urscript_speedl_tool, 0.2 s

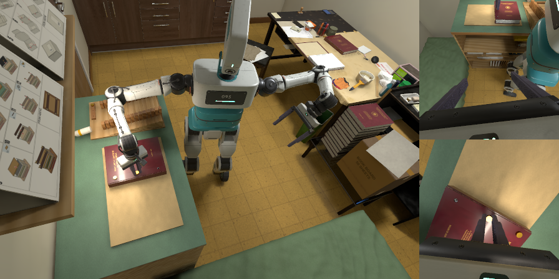R -247 1086 559, 0 100 0, -76 0 -65, 17. L 482 893 722, -57 80 -18, -43 -10 90, 128. Base. Camera 1151, 9 80 59, 99 -12 0

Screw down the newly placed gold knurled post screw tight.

speedl(in_tool([0.000, 0.000, 0.000, 0.00, 0.02, -0.02]), a=5) # right
rq_move(201) # right
speedl(in_tool([0.000, 0.000, 0.000, 0.00, 0.00, 0.00]), a=5) # left
rq_move(0) # left
set_base([0.000, 0.000, 0.00])
